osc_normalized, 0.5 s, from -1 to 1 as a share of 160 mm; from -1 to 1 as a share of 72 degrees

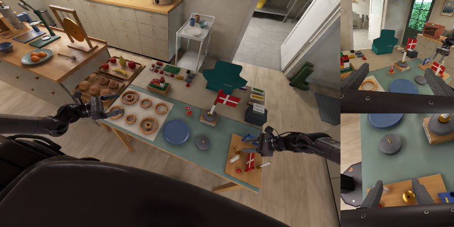R 499 -285 159, 5 61 -79, 97 -21 -10, 56. L 423 393 346, 67 -73 -13, -73 -68 12, 110. Base. Camera 123 24 845, 53 18 -83, 32 -95 0

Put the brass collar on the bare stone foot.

[0.090, -0.097, -0.218, -0.265, 0.052, -0.061, -0.02, 0.000, 0.000, 0.000, 0.000, 0.000, 0.000, -1.00, 0.000, 0.000, 0.000]
